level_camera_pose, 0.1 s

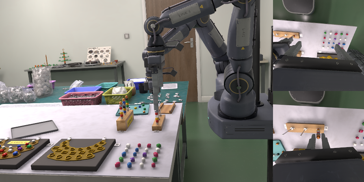R 60 339 1237, 1 100 0, -7 0 -100, 19. L 65 218 1069, 0 100 0, -21 0 -98, 110. Base. Camera 1297, -2 21 98, 100 8 0
R515585559501600500493500400019 L516555517500600500479500402110 B500500500

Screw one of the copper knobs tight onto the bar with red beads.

R515585559500600500542499409019 L516555517500600500480500402110
